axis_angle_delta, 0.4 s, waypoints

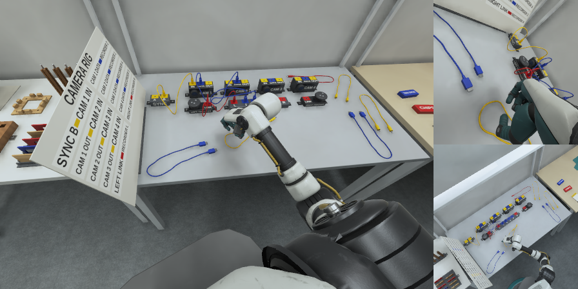R 482 -345 831, 1 -8 -100, 95 32 -2, 12, tips 17 28 106, 18 66 107, 7 43 75, -10 40 66, -21 39 60. Base. Head -29 50. Camera 89 -41 1403, 52 -31 -80, -48 -88 3

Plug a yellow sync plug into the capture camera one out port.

position: -9.2 -3.4 2.2; rotation: -0.69 0.12 -0.72 11.5; gripper: 1.2; thumb: 0.0 0.0 0.0; index: 0.0 0.0 0.0; middle: 0.0 0.0 0.0; ring: 0.0 0.0 0.0; little: 0.0 0.0 0.0
base: 0.0 0.0 0.0
